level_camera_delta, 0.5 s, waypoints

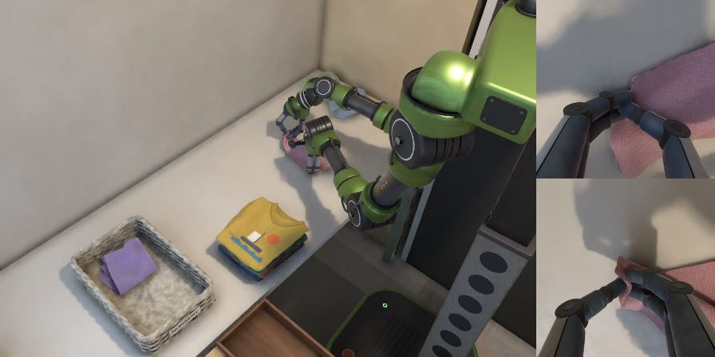R 79 1182 1380, -26 97 1, 96 26 -5, 0, tips 0 -7 142, 12 8 144, -12 8 144. L 160 1214 1241, 1 100 0, -6 0 100, 0, tips 0 0 140, 12 -2 143, -12 -4 143. Base. Camera 2050, 1 72 70, 100 -1 0

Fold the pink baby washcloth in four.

R500500500t500522486i500482491m500482491 L483502487501507500500t500482488i500515492m500517491 B500500500
